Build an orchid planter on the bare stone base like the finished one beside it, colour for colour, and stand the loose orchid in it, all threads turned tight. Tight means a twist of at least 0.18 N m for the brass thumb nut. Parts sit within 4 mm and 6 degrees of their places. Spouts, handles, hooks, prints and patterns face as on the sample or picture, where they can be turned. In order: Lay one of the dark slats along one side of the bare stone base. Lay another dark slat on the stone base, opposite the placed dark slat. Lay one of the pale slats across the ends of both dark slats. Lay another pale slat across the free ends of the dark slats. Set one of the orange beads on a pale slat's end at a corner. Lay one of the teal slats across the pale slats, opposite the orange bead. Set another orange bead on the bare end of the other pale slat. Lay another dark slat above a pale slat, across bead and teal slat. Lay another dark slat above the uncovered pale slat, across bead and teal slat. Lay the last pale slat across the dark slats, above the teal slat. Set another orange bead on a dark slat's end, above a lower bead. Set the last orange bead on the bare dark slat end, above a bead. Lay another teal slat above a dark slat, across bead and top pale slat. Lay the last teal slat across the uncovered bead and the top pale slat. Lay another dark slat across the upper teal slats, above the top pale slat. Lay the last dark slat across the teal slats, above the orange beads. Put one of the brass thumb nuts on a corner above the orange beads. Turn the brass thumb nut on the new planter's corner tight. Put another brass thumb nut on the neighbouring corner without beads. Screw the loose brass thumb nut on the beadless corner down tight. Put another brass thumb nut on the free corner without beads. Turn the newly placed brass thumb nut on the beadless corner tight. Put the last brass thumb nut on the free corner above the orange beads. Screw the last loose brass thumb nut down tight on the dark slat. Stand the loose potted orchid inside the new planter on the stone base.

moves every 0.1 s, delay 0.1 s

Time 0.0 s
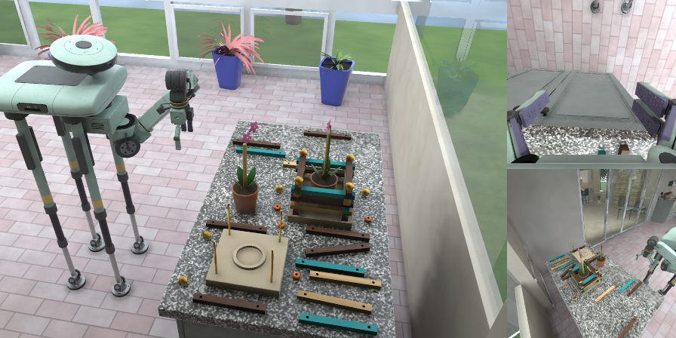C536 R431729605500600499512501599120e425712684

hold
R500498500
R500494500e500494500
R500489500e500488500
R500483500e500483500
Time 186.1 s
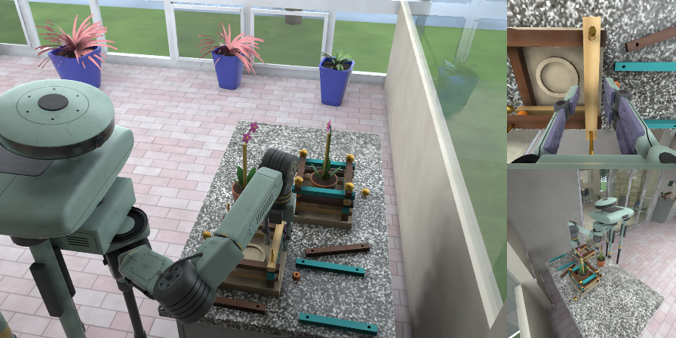C536 R514715460500600500598500481037e465678388

R500499500
R500493500
R501485500500499500500
R504480498500495500500
R508480497500490500500
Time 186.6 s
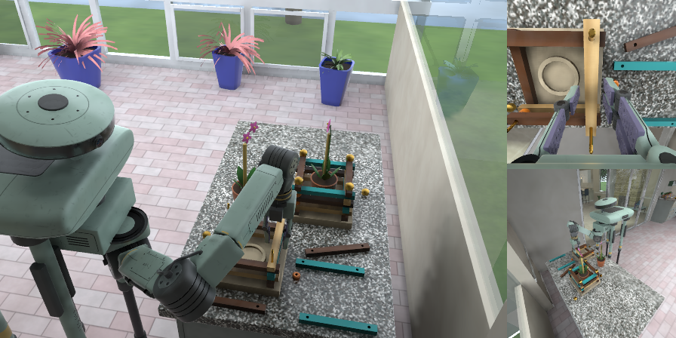C536 R514711460500600500598500482037e465677389

R513487495500483500500
R518494493500476500500
R521503491500471500500
R522509491499467500500e514517502
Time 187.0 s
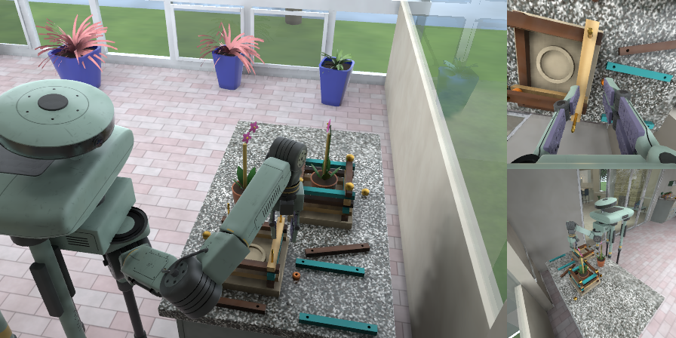C536 R519705458500600501600500506037e469679391

R521515491499465500500e506509500
R517520492500464499500e502508497
R510525491500464499500e496507492
R505529492500465500500e497513490
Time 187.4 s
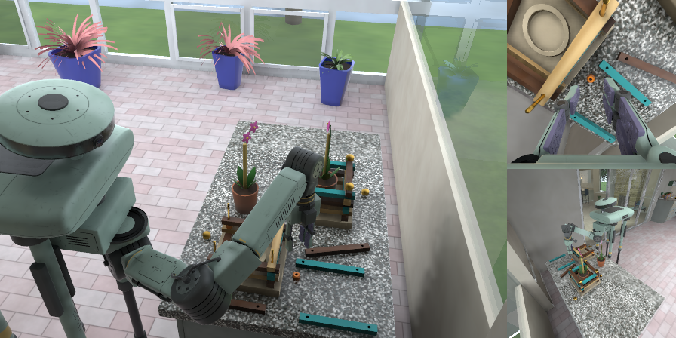C536 R528711454500600500585500553037e473684390

R500527494500470500500e497513490
R497525496500475500500e493506491
R497519497500481500500e493502493
R498512498500488500500
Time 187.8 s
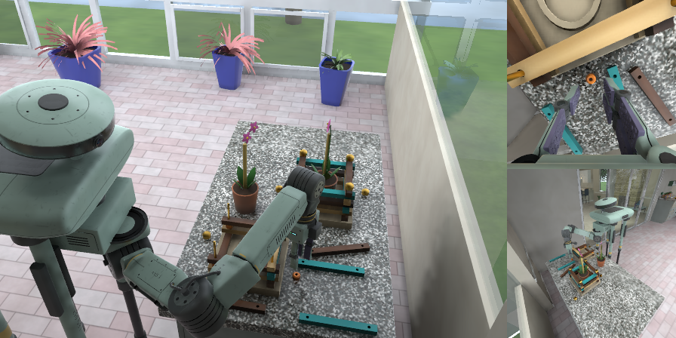C536 R528723451500600500553500585037e471688387

R499505499500495500500
hold
hold
R500510500
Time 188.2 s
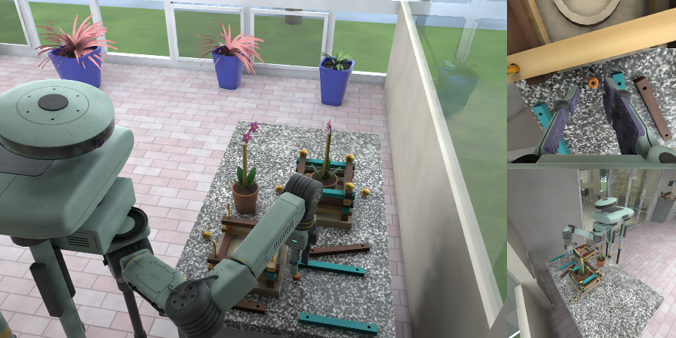C536 R528726450500600500543500590037e470689385

R500519500
R500523500
R500520500
R499515500
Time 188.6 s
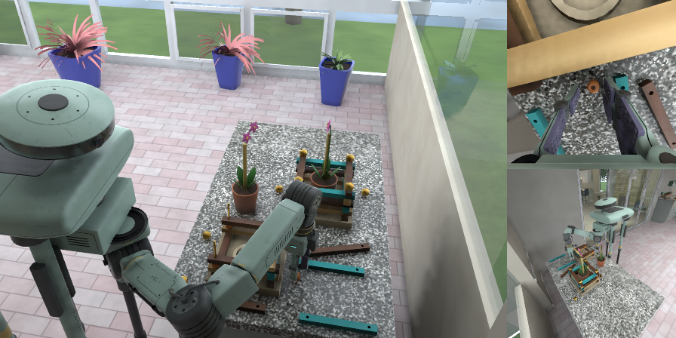C536 R528733450500600500543500590037e470692384

R499510500
R500505500
hold
hold
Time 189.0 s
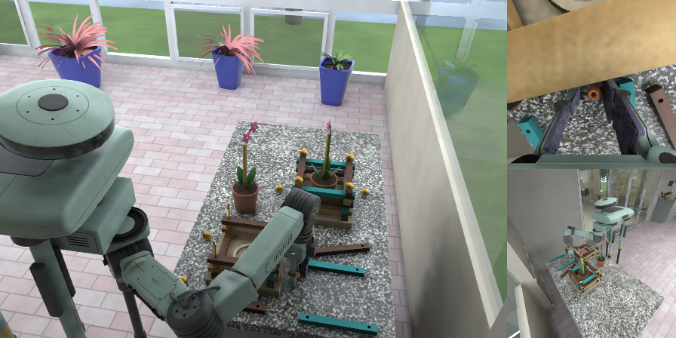C536 R528738450500600500543500590037e470695383

hold
R500500500500500500463
hold
hold
hold
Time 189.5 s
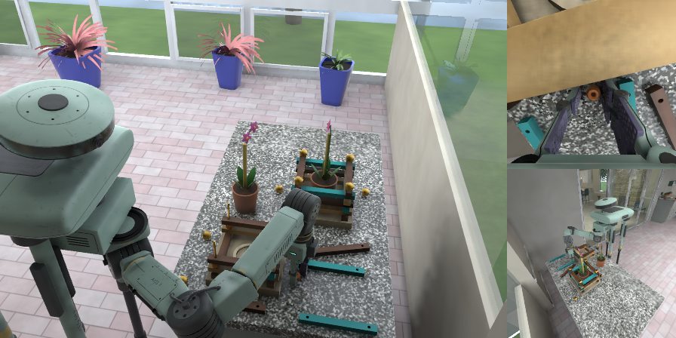C536 R528738450500600500543500590032e470695383

hold
hold
hold
hold
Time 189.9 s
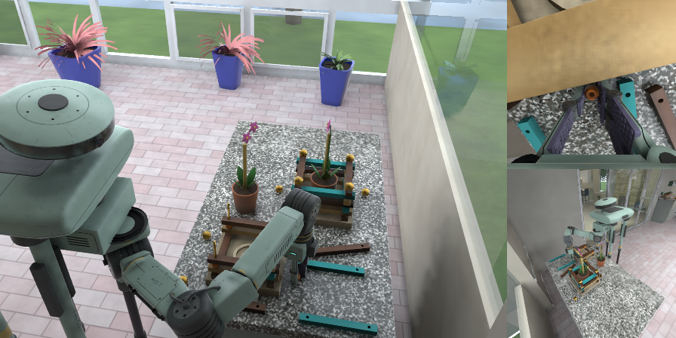C536 R528738450500600500543500590019e470695383

R500496500
R500488500
R500478500
R500467502500499500500
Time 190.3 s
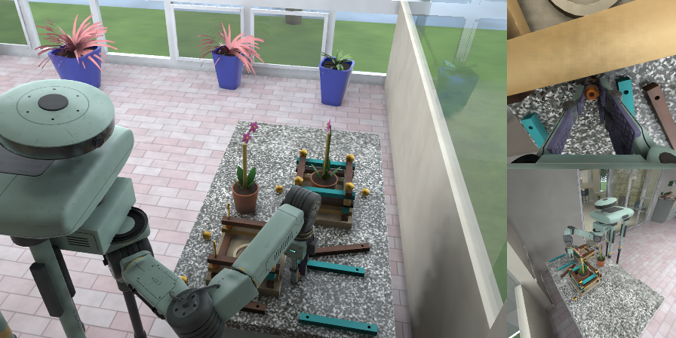C536 R528734450500600500543500590019e470694384

R499460506500498500500
R498455511500498500500
R493459514
R486466516500499500500
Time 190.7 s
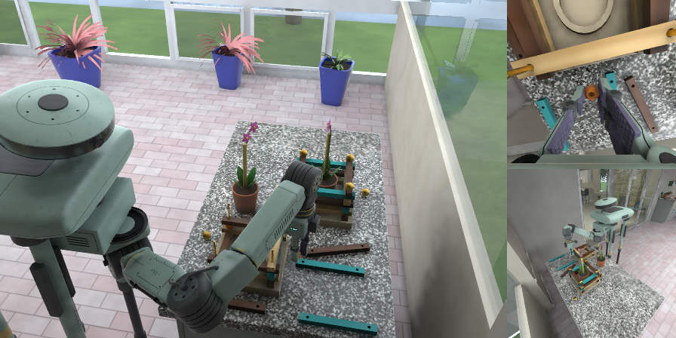C536 R527719453500600500541500591019e471686388

R477472519
R467477522
R461483525
R457486526500501500500e491482505
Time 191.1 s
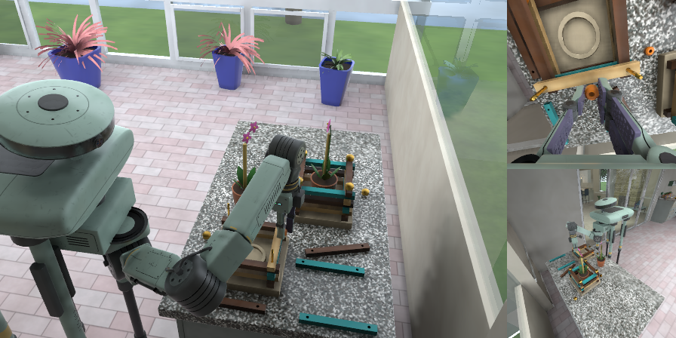C536 R516705463501600500540500592019e470678392

R456489527e491482506
R455490527500501501500e493482508
R457492526e501490510
R461494524501501501500e510499511
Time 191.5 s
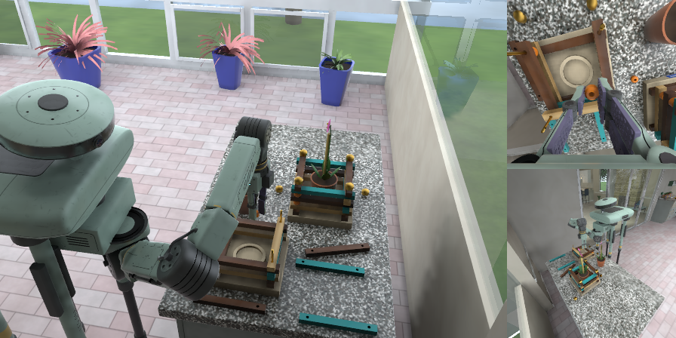C536 R497700475501600499541500591019e467670395

R469495520501501501500e509499510
R479497514e507499509
R487498509e509504507
R494499505e511508505
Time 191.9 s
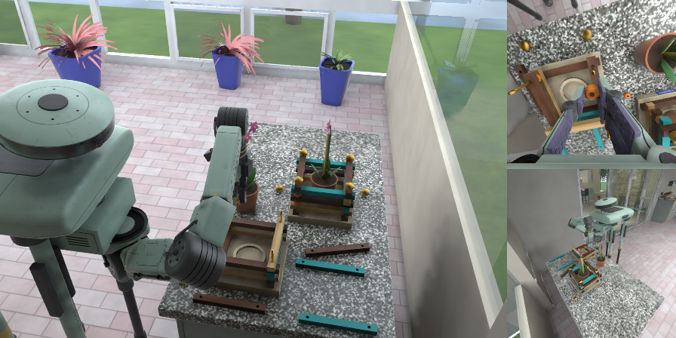C536 R485698483501600500542500591019e470669399

Re508506503
hold
hold
R494501502
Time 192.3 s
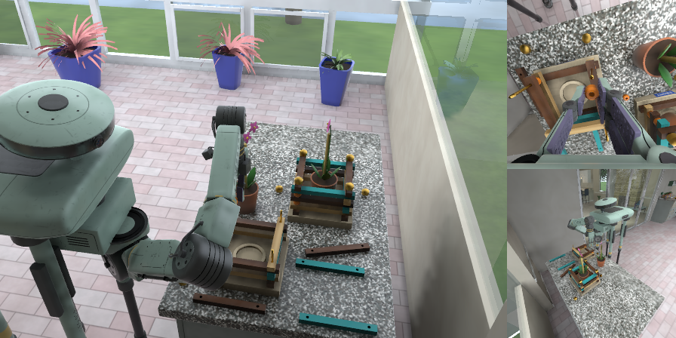C536 R485698484500600500542500591019e473671401

R490501504
R490501504
R493502503
R497504501
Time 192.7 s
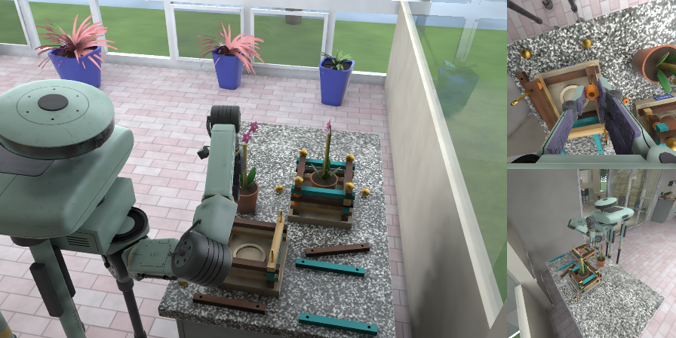C536 R481698485500600500542500591019e473670401

R499505501
R500507500
R500508500
R500507500
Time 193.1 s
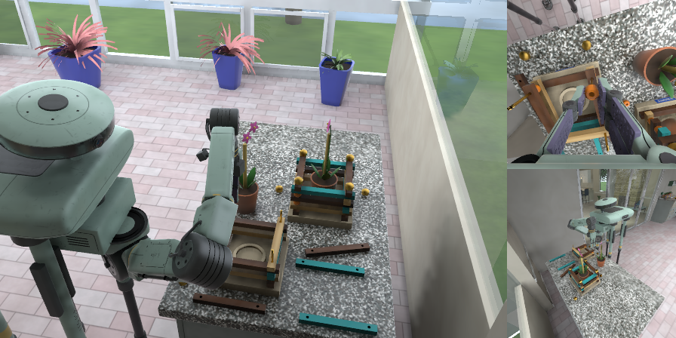C536 R481701485500600500542500591019e473671401

R500505500
R500503500
R500502500
hold
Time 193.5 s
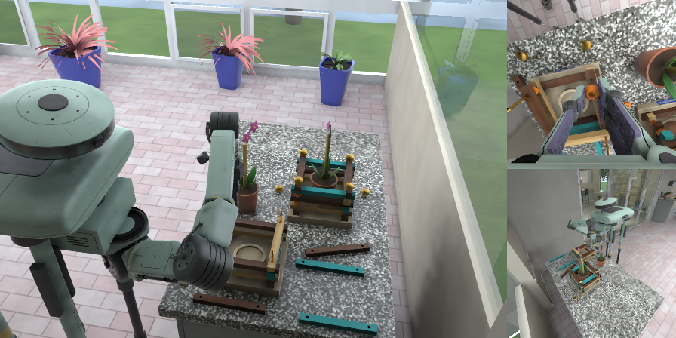C536 R481703485500600500542500591019e473672400

R500501500
hold
hold
R500510500
R500520500
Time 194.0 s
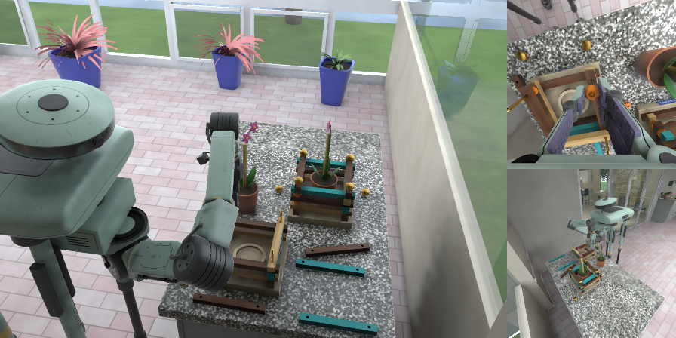C536 R481704485500600500542500591019e473672400

R500524500
R500522500
R500516500
R500508500
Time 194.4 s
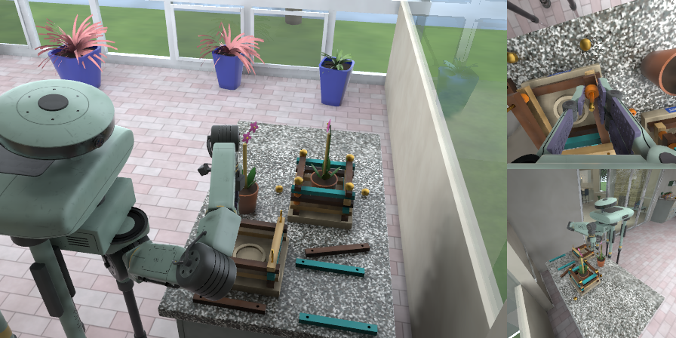C536 R481713485500600500542500591019e475676398

hold
R500500500
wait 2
R500500500500500500518
hold
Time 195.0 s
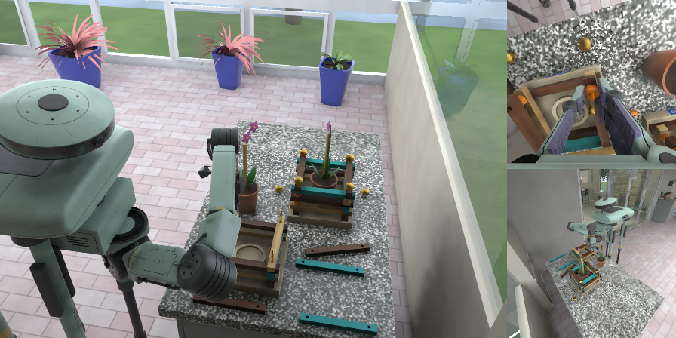C536 R481715485500600500542500591019e475677398

hold
hold
hold
hold
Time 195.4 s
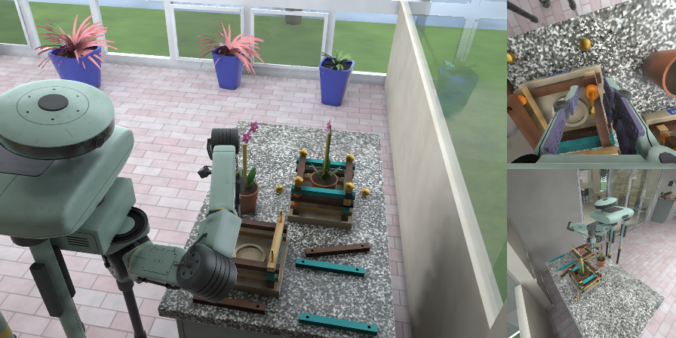C536 R481715485500600500542500591037e475677398

R500496500
R500489500
R500479500
R500470500
R501466500500503500500
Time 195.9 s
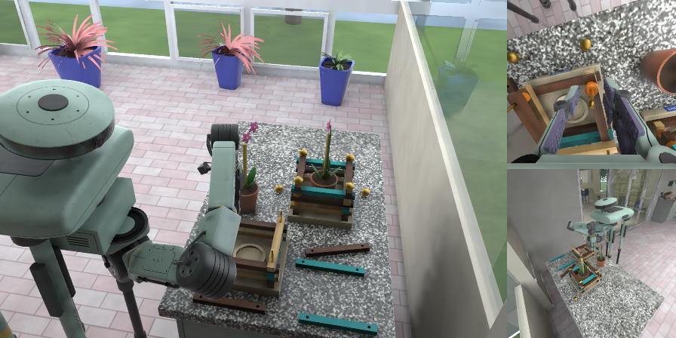C536 R481710485500600500542500591037e475675399

R503469500500508500500e490481506
R506475500500514500500e493485506
R508486501499520500500e500494506
R511496501500526500500e499496504
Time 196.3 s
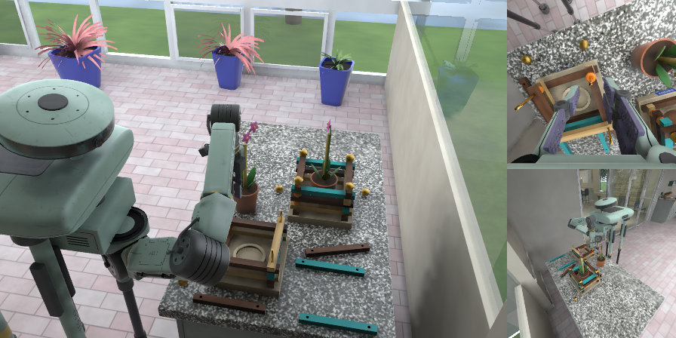C536 R482696485500600501552499585037e472668401

R514501501500531500500e500499502
R514503501500534500500e505503503
R515506502500535500500e507505503
R515508503500534500500e507506503
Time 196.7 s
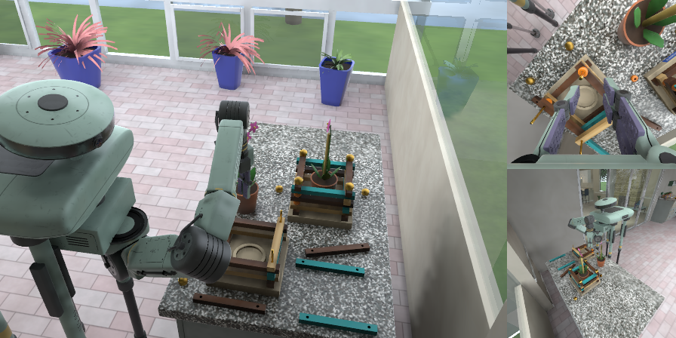C536 R487696486500600500580500560037e473668403

R514509503500535499500e503502502
R514509504500535499500e505503503
R514509505500535500500e508505505
R514509508500536500500e508504507
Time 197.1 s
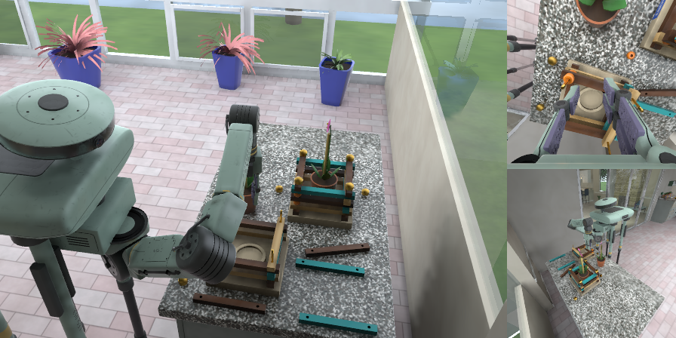C536 R494699487500600500600500506037e475670404

R514509510500535499500e507502508
R513509512500535499500e509503510
R512510512500534500500e512507511
R513511513500535500500e510504511
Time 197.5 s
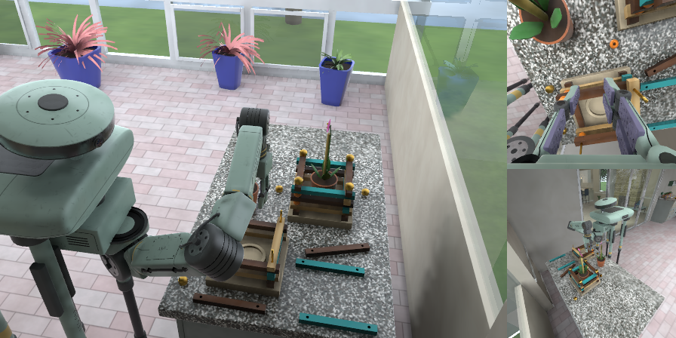C536 R500703491500600500589500455037e479671408

R513511513500536500500e510505511
R512510513500535499500e508503510
R512511512500535499500e510507510
R512512510500535499500e508506508
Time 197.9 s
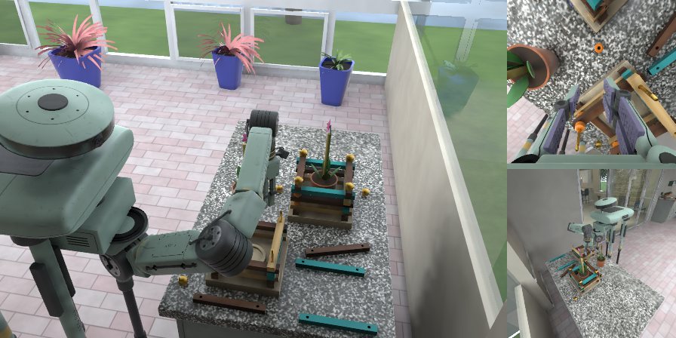C536 R505708496500600499554500416037e484673413

R512515508501536500500e509511506
R512516505501535500500e505507503
R512517503500534500500e502502501
R511518502500534499500e505508501
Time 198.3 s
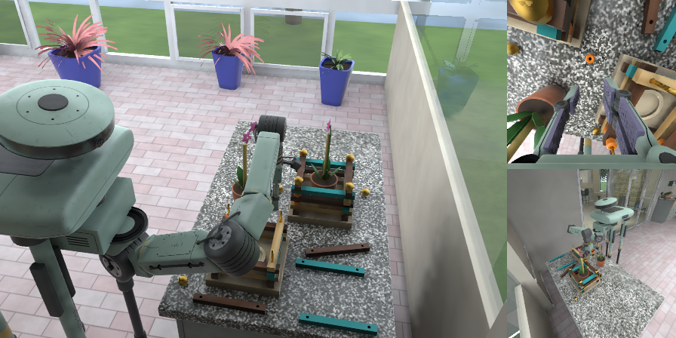C536 R510714499499600500511500401037e487677416

R511519501500535499500e505510500
R512518500500532500500
R511515500500528500500e501501500
R508511501500521500500e505509500
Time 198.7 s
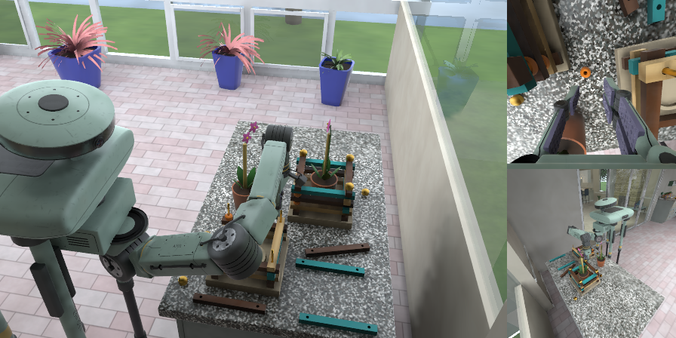C536 R515722500500600500461500408037e489679416

R506508501500514500500e506512499
R504505500500508499500e504507500
hold
R500500500500501500500
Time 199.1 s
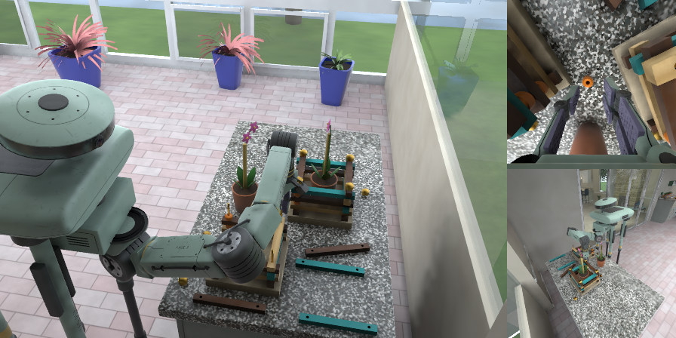C536 R519726500500600500436500423037e491682416

hold
hold
R500509500
R500519501
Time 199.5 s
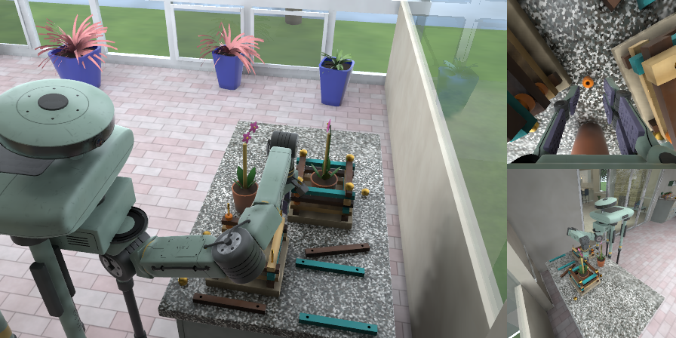C536 R519726500500600500435500424037e491683416

R501523500
R501521500
R500516500
R500510500
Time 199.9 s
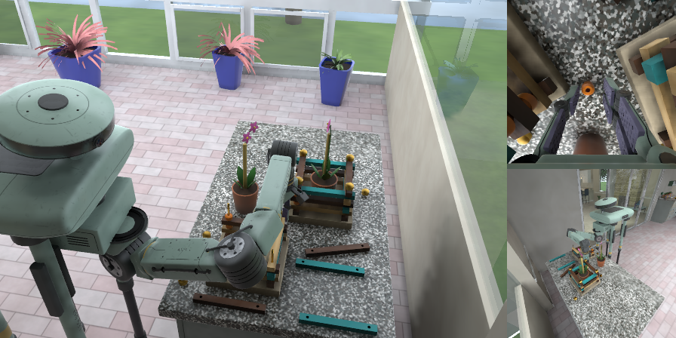C536 R519735500500600500435500424037e492686415

R500505500
hold
R500500500
hold
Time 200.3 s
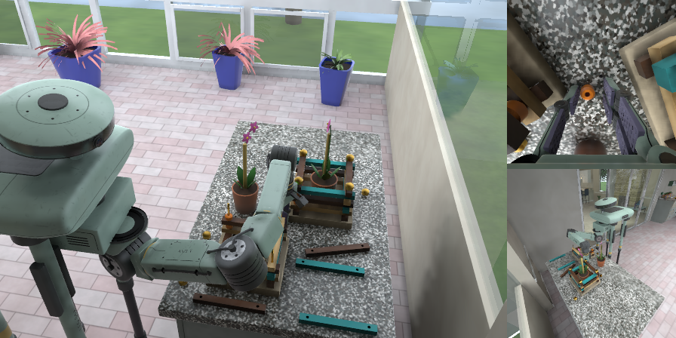C536 R519738500500600500435500424037e492687415

R500499500500500500463
hold
R500500500
hold
hold
